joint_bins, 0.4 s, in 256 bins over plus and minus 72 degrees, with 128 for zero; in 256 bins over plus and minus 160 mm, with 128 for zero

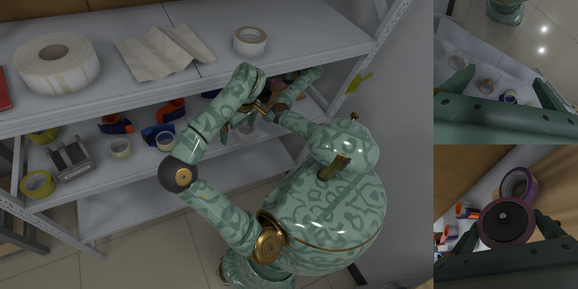R joints 85 -8 76 95 102 132 -90, 577 -468 123, 73 18 -66, -27 -81 -51, 98. L joints 139 24 -84 98 -96 133 -147, 340 77 343, 0 0 -100, 0 100 0, 110. Torso joints 346. Base. Camera 35 469 952, 41 -41 -82, -65 -76 6

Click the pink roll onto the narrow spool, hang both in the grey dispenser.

136 122 124 119 117 123 192 203 128 128 128 128 128 128 128 255 128 128 128 128
